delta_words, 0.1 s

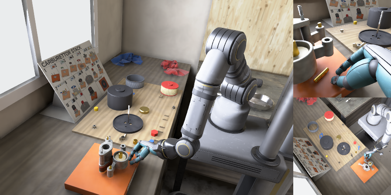R -2 567 543, -65 72 -25, -36 0 93, 0, tips 13 30 105, 13 49 106, 6 37 62. Base. Camera 1430, 4 49 87, 100 -9 0

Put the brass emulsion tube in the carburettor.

R right 1 up 2 near 16 cw 10 tipleft 2 open 22t500485500i499515500m500500500 B500500500
